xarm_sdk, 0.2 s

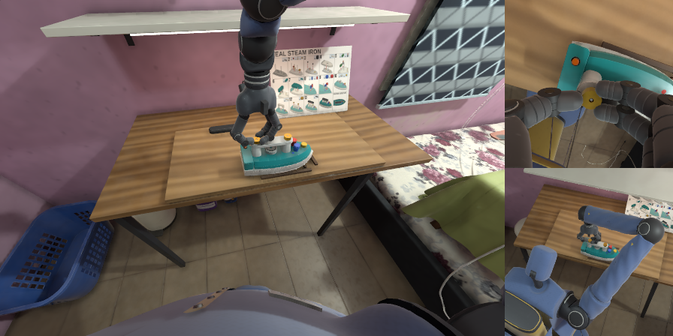R 556 10 133, 0 0 -100, 50 -87 0, 13, tips 0 -19 158, 15 17 160, -15 17 160. Base. Head 3 48. Camera 133 0 478, 67 3 -74, 5 -100 0
arm.set_servo_cartesian([555.7, 9.5, 133.3, 180.0, 0.0, 29.7])
arm.set_gripper_position(72)
arm.move_thumb(0.0, -18.5, 157.7)
arm.move_index(15.2, 16.7, 160.2)
arm.move_middle(-15.2, 17.1, 160.0)
base.move(0.0, 0.0, 0.0)
head.move(2.6, 47.9)

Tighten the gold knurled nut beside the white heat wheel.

arm.set_servo_cartesian([556.9, 9.5, 133.1, 180.0, 0.0, 5.2])
arm.set_gripper_position(0)
arm.move_thumb(0.0, -14.6, 155.7)
arm.move_index(15.2, 12.9, 157.9)
arm.move_middle(-15.2, 12.5, 158.7)
